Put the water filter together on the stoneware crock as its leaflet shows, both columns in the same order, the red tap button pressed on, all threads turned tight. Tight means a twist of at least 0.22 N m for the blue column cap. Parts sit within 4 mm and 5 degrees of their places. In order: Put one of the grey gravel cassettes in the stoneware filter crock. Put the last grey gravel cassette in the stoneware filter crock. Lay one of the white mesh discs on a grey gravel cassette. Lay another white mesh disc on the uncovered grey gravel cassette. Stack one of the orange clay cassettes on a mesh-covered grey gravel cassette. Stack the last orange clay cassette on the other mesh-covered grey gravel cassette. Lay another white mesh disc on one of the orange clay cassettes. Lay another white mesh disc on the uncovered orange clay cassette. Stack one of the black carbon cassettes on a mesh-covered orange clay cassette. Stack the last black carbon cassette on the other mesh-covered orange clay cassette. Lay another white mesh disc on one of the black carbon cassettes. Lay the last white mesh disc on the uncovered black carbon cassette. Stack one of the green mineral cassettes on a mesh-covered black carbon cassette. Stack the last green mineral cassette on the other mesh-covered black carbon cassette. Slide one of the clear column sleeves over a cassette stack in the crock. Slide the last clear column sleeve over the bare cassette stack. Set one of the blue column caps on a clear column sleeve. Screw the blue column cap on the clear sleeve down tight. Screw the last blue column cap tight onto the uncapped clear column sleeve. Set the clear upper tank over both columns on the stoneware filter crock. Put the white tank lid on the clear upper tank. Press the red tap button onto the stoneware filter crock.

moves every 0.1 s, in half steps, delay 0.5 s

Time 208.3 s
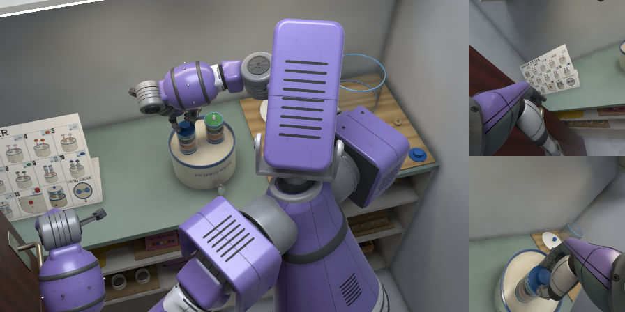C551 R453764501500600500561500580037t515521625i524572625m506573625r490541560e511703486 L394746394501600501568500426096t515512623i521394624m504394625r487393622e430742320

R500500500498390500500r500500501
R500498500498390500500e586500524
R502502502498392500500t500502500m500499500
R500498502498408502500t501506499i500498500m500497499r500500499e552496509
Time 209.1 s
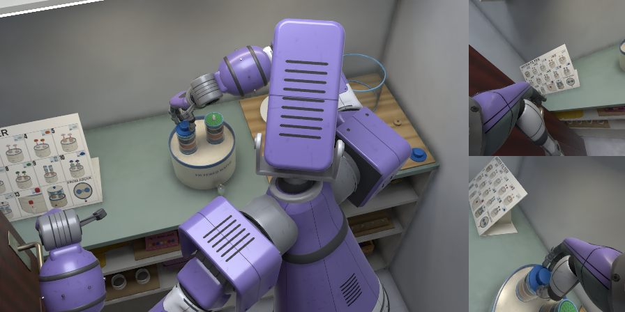C551 R453764501502600501416501554038t515520625i524574625m506573626r490540566e545697501 L394746394501600501568500426096t515512623i521394624m504394625r487393622e430742320

R498502502498430500500e488572502
R500506502500434500500
R500506502500444500500t500502500i500498500m500498500
R500502500500464500500t500504500i500496500m499495500
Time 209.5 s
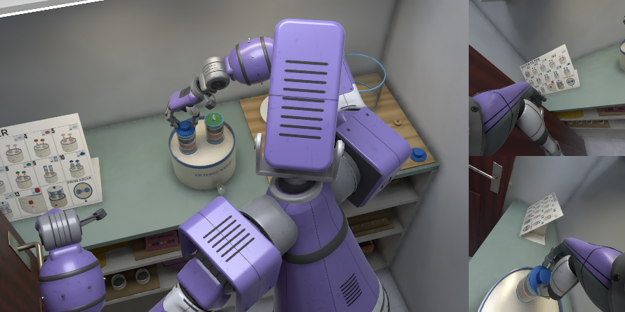C551 R453764501500600501400500502032t515525624i524572625m506571625r490541566e549699502 L394746394501600501568500426096t515512623i521394624m504394625r487393622e430742320

R500502498t500504500i500496500
Rt500504500i500496500m500495500
Rt500501500i499500500m500499500
Rt501505499i499499500m500498499r500500499
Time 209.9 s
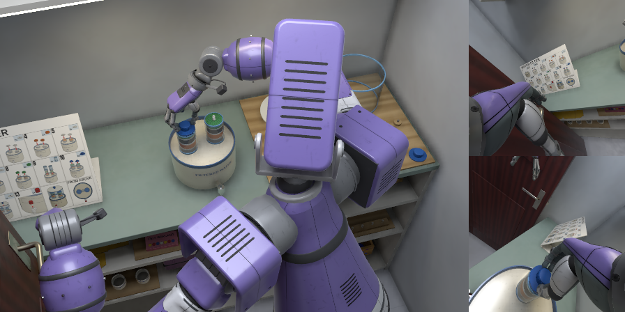C551 R453764501500600500410500456033t515523624i524571625m507571625r490540566e545710501 L394746394501600501568500426096t515512623i521394624m504394625r487393622e430742320

Rt501510498i499497499m500496498r500500497
Rt501512497i500495499m500495498
R500500500500504500500r500500497
R500500500500524500500i500495499m500494498r500500497
R500500500500548500500r500500497
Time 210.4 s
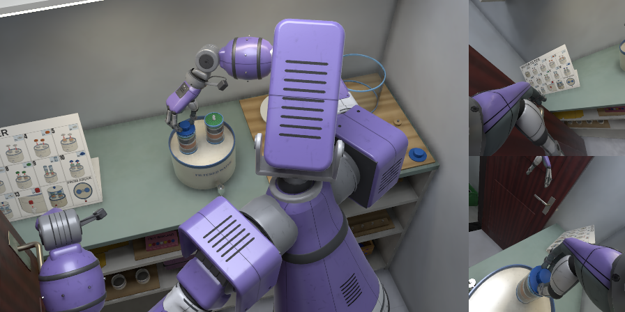C551 R453765501500600500413500450028t515525625i523568625m506568625r490540566e544711501 L394746394501600500568500426096t515512623i521394624m504394625r487393622e430742320

R500500500500564500500t501507499i499497500m500496499r500500497
R500502502500572500500t501508499m500495499r500500497
R500502500500576500500t501509498i499496499e516478502
R500502500500578500500t502511497i499495498m499494498r500501497
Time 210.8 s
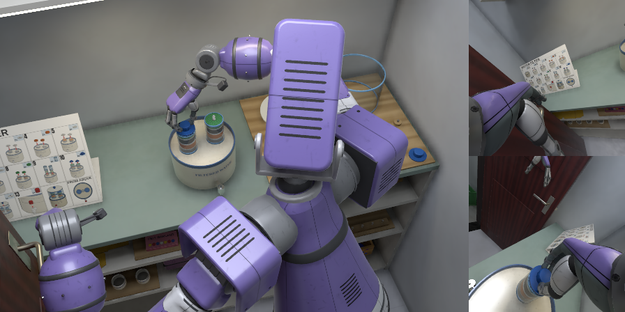C551 R453765501500600500410500457026t515526624i524567625m506567625r490540562e545710501 L394746394501600500568500426096t515512623i521394624m504394625r487393622e430742320

R500502500500580500500
R500502502500586500500m499493498
R500500502500598500500r500501499
R500500502500610500500t501510498e429500486
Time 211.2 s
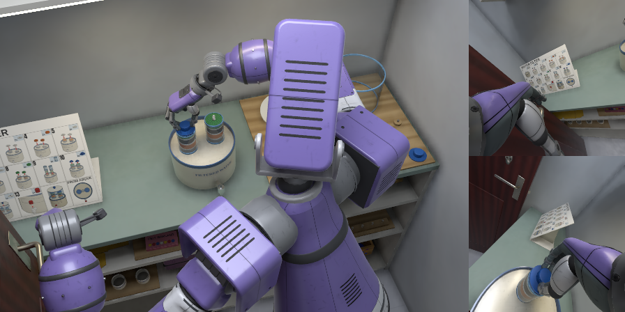C551 R453765501500600500400500507026t514527624i524567626m507568625r490540559e550705502 L394746394501600501568500426096t515512623i521394624m504394625r487393622e430742320

R498500502502614500500
R500500502502614500500
R500500500502612500500e406510463
R500500500502612500500e407506455
